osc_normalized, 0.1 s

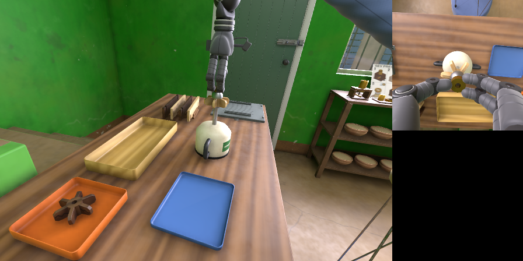R 746 -82 239, 0 1 -100, -9 100 1, 18, tips 0 -22 158, 15 18 160, -15 19 159. Camera 586 527 394, 32 -84 -45, -93 -38 5

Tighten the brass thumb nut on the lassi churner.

[-0.002, -0.001, -0.002, -0.002, 0.007, -0.284, 0.96, 0.000, 0.000, 0.000, 0.000, 0.000, 0.000, 0.000, 0.000, 0.000]
